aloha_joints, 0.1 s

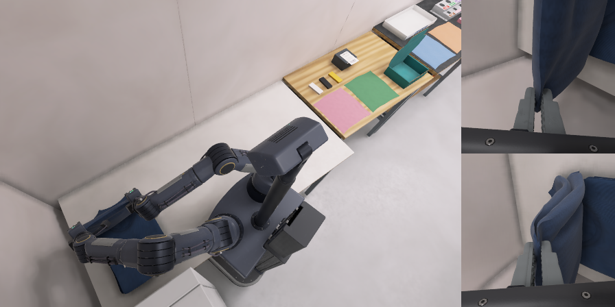R joints -65 68 2 58 -54 60 8, 436 322 277, 66 7 -75, -75 17 -64, 7. L joints 54 15 12 95 24 26 13, 488 542 278, 67 6 -74, -73 18 -66, 7. Torso joints 575. Base. Camera -70 338 1355, 28 -38 -88, -76 -65 4
[0.935, 0.266, 0.212, 1.651, 0.417, 0.455, 0.224, 0.06, -1.139, 1.192, 0.033, 1.017, -0.937, 1.051, 0.138, 0.07, 0.575, 0.000, 0.000, 0.000]

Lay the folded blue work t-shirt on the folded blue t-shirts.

[0.956, 0.264, 0.210, 1.664, 0.425, 0.466, 0.203, 0.05, -1.143, 1.198, 0.045, 1.018, -0.917, 1.063, 0.148, 0.05, 0.575, 0.000, 0.000, 0.000]
